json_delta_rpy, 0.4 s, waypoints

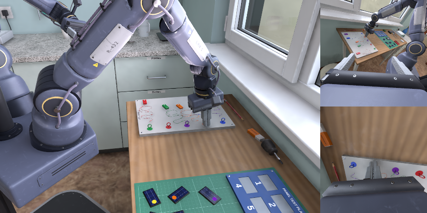R 440 -453 19, 14 -7 -99, -80 58 -15, 1. L 378 51 249, -4 -93 -38, -95 -7 29, 110. Camera -228 -743 500, 69 51 -50, 60 -80 0

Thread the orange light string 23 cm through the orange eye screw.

{"right": {"position": {"x": -39.8, "y": -41.0, "z": 5.8}, "rotation": {"roll": -2.7, "pitch": -1.0, "yaw": -1.8}, "grip": 0.00}, "left": {"position": {"x": 0.0, "y": -0.2, "z": 0.0}, "rotation": {"roll": 0.0, "pitch": -0.1, "yaw": 0.0}}}
